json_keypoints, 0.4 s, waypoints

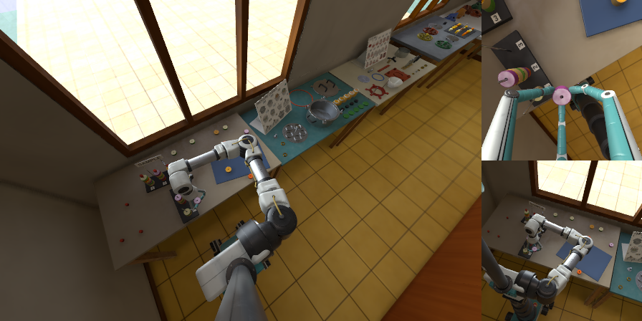R 382 36 146, 0 -1 -100, -88 -47 1, 33, tips 0 -23 199, 20 12 199, -20 12 199. Base. Camera 35 -43 1093, 40 -26 -88, -55 -83 0
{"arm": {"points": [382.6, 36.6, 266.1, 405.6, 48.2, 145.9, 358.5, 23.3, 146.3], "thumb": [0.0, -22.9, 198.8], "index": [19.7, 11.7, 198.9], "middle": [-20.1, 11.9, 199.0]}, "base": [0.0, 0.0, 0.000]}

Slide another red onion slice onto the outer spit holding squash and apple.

{"arm": {"points": [389.6, 130.1, 299.6, 406.7, 139.3, 179.6, 372.4, 121.1, 179.6], "thumb": [0.0, -13.9, 196.7], "index": [7.6, 4.9, 194.9], "middle": [-7.1, 4.9, 195.1]}, "base": [0.1, -0.1, 0.000]}
